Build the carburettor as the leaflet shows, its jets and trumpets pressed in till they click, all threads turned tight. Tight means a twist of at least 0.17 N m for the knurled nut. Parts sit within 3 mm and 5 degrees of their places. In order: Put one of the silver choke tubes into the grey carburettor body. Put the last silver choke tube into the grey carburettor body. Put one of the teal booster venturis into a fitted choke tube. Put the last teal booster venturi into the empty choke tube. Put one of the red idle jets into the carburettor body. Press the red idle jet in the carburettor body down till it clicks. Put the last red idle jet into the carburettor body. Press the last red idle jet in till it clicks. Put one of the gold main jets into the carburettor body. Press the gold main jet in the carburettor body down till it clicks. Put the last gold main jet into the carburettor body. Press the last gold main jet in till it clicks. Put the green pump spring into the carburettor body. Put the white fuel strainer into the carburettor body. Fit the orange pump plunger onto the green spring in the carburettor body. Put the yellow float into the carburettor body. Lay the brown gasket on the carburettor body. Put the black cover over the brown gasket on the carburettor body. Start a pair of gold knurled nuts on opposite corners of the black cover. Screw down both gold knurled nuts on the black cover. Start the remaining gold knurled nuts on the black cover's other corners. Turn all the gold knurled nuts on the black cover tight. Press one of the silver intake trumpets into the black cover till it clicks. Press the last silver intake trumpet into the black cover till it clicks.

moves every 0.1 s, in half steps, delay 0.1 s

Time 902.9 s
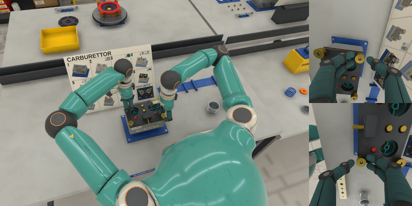C553 R522700386499600500453500588028t500477645i512522647m488522647e579650433 L479699398500600500453500588028t500523646i512478646m488478647e436645336

R501500502502388499500 L497500499500388500500
R501502502502386499500 L499500498501388502500
R501504502499386498500t500504500i500496500m500496500e498512501 L501504497501388502500t500495500i500504500m500504500
R499504503499386498500t500505500i500495500m500495500 L502502499500388500500t500494500m500505500
R499502503500394500500i500495500m500495500 L499502498500396500500t500494500i500505500m500505500
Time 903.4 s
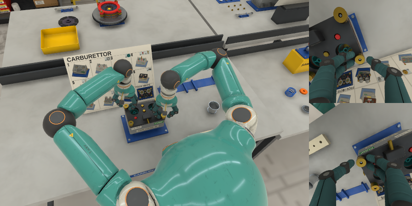C553 R522700386500600499400500500026t500478645i512521647m488522647e579655433 L479699397500600500400500501026t500522646i512479646m488479647e436642335

R500502500500434500500t500505500i500495500m500495500 L499502498500436500500i500505500m500505500
Rt500505500i500495500m500495500 L502500499500478500500t500500499i500505500m500505500
R500500500i500500499m500495500 Li500505500m500506500
Rt500502499i500498499m500499499 L500500500t500496499i500501500m500502499
Rt500506497i500494498m500495498 Lt500490497i500503498m500504498
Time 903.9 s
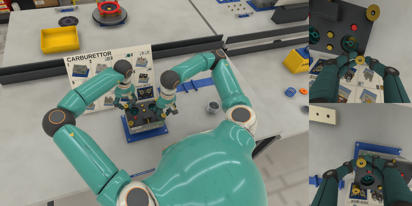C553 R522701386500600499413500451015t500484646i512516647m488515647e578657433 L479699397500600500412500453017t500519646i512485647m488485647e436641335

Rt500511496i500490497m500492497 Lt500485495i500506497m500508496
R500500500500508500500t500509497i500492498m500493498 L500500500500508500500t500486494i500509496m500510496
R502500499500548500500 L501500502500548500500t500487495
R501500497500592500500e502484499 L503500501500590500500m500510496
R501500497500612500500t500509496i500492497m500493497 L503500501499606498500
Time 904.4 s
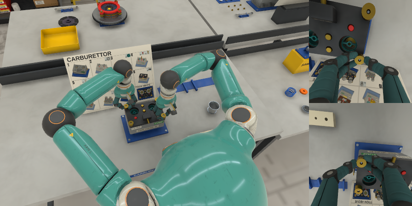C553 R522701386500600499406500466013t500484645i512515647m488515647e578657433 L479699397500600500406500467013t500515645i512486646m488485646e436642335

R499500498500614500500 L503500503499610498500
R499500498500614500500t500510496i500492497 L503500503500612500500
R499500498500616500500e498482496 L503500501500612500500
R497500499500616500500t500511495 L503498501499612498500
R497500499500616500500t500512495i500491497m500492497 L503500501499612498500
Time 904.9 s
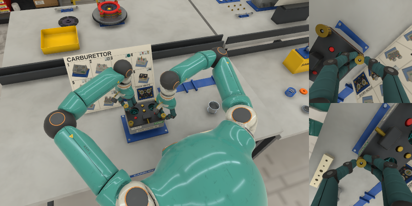C553 R522701386501600499425501567013t500484645i512515646m488514646e579652433 L479699398500600500424500564013t500516645i512486646m488485646e436645336

R497500499500616500500t500513495 L504500500499612498500
R497498499502616499500i500492497m500492497 L504498498500612500500
R496498502502614499500e501480497 L502500499500612500500e501500502
R496500502500614500500 L502500499499612498500
R496500502501616502500 L502500499499612498500
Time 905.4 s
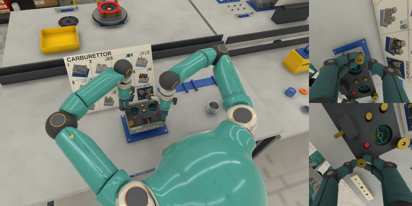C553 R522701386501600499525500597011t500485645i512514646m488514646e578649433 L479699398500600500519500598011t500515645i512486646m488486646e436647336

R499500503500616500500 L502500499500612500500
R499500503500616500500e506482498 L501500497500612500500
R499500503500616500500 L501500497500610500500
R500500504500616500500 L499500498500610500500
R502500504500608500500 L499500498497604499500
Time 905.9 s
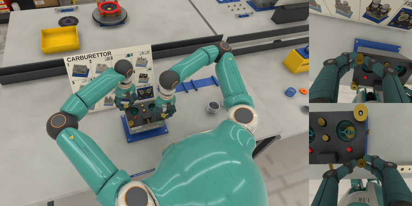C553 R521701386500600499598500522012t500485645i512514646m488514646e580645432 L480699398500600500595500532012t500515645i512486646m488486646e436649337

R501500502502566499500 L500500500498566501500
R501500502501522497500
R501500502500504500500
hold
hold
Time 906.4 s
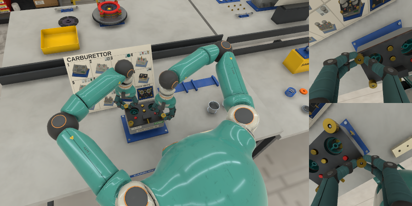C553 R521701386500600499596500471012t500485645i512514646m488514646e580644432 L480699397499600499598500482012t500515645i512485646m488486646e436650337

R500500500499506498500t500515493i500489496m500488496 L500500500501506497500t500484493i500512496m500511496
R500500500499518498500t500523487i500482492m500482492 L500500500501512497500t500476487i500519492m500518492
R500500500502540499500t500526486i500480491m500479491e499486498 L500500500500526500500t500473485i500521491m500520491
R503500501502562499500t500526486 L500500500500540500500
R503498501500568500500m500479490 L500500500500544500500m500520491
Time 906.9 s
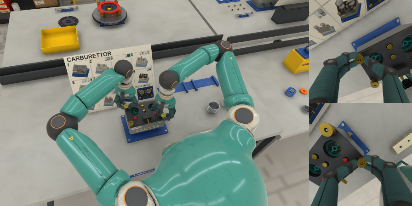C553 R521701387500600499590499456011t500486644i512514646m488514646e580642432 L480700397500600500596500473011t500514645i512486646m488486646e435650337

R503498501500560500500 L500498500500540500500i500521490
R502498499500536500500 L500498500500524500500
hold
hold
Rt500520490i500485493m500484493 Lt500479490i500517493m500515494
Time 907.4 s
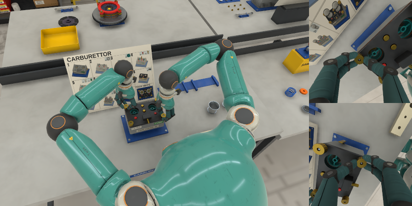C553 R521701387501600499565499424011t500485645i512513646m488514646e580641432 L480700397500600500586500449011t500514645i512486646m488487646e435650337

R502500499t500507497i500495498m500494498 Lt500493497i500506498m500505498
Rt500499500i500501500m500501500 L500500500t500501500i500499500m500499500
Rt500498500i500502500m500502500 Lt500502500i500498500m500498500
Rt500498500i500504500m500503500 Lt500503500i500497500m500497500
Rt500497500i500505500m500504500 Lt500503500i500496500m500496500
Rt500495500i500507500m500505500 Lt500506500i500494500m500493500
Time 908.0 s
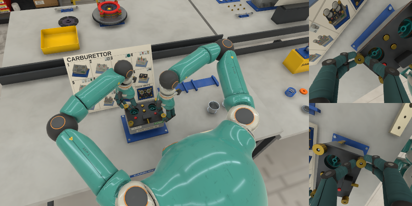C553 R522701387501600499565499424019t500481645i512517646m488518646e581641432 L479699397500600500586500448019t500519645i512482646m488483646e435650336

Rt500495500 Lt500504500i500496500m500493500
Rt500497500 Li500498500m500496500
Lt500501500
hold
Lm500501500
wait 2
R500496500 L500496500500498500500
R500470500 L501474497500490500500
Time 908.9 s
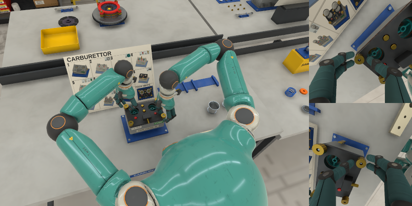C553 R522701387501600499565499424028t500477645i512522646m488522646e581641432 L480700397500600500585500448028t500523645i512478646m488478646e435650337

R501442502502492499500 L503454492500474500500
R500438506500462500500 L505462485500448500500
R503450512500430500500 L505478481500426500500
R502466514500416500500e511494500 L505490481500416500500
R501478513500412500500 L505494485500414500500
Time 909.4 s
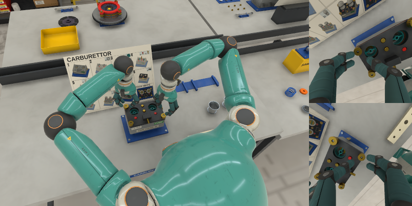C553 R522689388500600500583500445028t500477645i512522646m488522646e582636431 L481692394500600500599500483028t500523645i512478646m488478646e435646335

R502486510500412500500 L505496485500414500500e496482491
R502490510500412500500 L505496485500414500500
R501492508500412500500 L504496488501414502500
R501494508500412500500 L504500488500414500500
R502494510500412500500 L504500488500414500500
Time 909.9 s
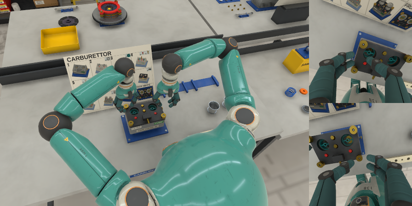C553 R522684391500600500597500525028t500477645i512522646m488522646e583639431 L482690390500600500580500560028t500523645i512478646m488478646e433642333

R501494508500412500500e501510502 L504500488500412500500
R501494508500412500500e498508501 L504498488500414500500
R501494508500412500500e506494500 L503500486500414500500e499482492
R501496508499412498500e506494500 L504500488500414500500
R501494508500412500500e502500499 L504498488501414502500
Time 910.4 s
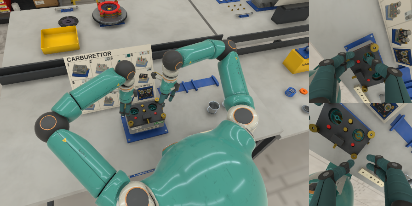C553 R523683393500600499546501589028t500477645i512522646m488522646e584641432 L483691386500600500510500600028t500523645i512478646m488478646e432639330

R501498508500412500500e506498500 L505502487500414500500
R501498508500412500500e506496500 L505502487500414500500
R501498508500412500500e504502500 L503502486500414500500
R502500510499412498500e506496500 L502504484500412500500
R500496511500412500500e507488497 L505500485500414500500
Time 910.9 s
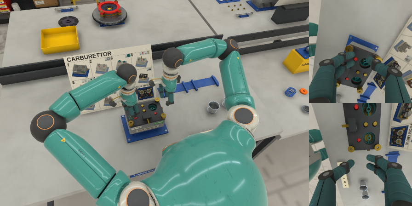C553 R523682396500600499464501593028t500477645i512522646m488522646e586641432 L484691383500600500434500575028t500523645i512478646m488478646e432635328

R502498510500412500500e504502500 L506504483500414500500
R503500512500412500500e508496499 L507506480500414500500
R502500514500414500500e510494498 L507508475500416500500
R502504516500420500500e507510501 L507512475500426500500
R502508516500432500500e505514502 L506514478500442500500
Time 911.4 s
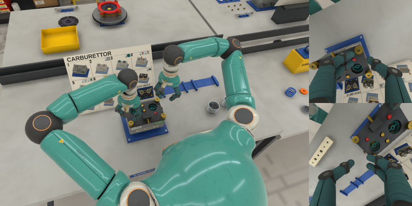C553 R524682399500600500407500536028t500477645i512522646m488522646e588640432 L485692377500600500400500502028t500523645i512478646m488478646e431631325

R501508513500460500500 L504512488498466501500
R500502504500486500500
hold
hold
hold
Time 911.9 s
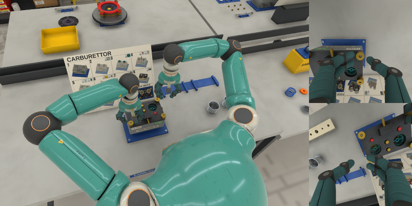C553 R524683401500600500400500504028t500477645i512522646m488522646e589642432 L486694374499600499403499475028t500523645i512478646m488478646e431630324

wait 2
R482510514502494499500
R465524530502488499500
R462540533500488500500
R466550527501490502500
R479546517501494502500
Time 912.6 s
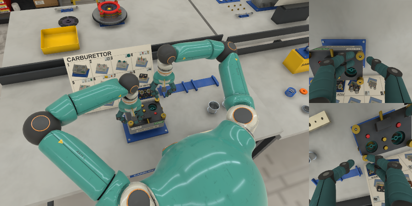C553 R518688406501600500400501498028t500477645i512522646m488522646e585646433 L486694374499600499403499475028t500523645i512478646m488478646e431630324

R492534507
R498518501
hold
hold
hold
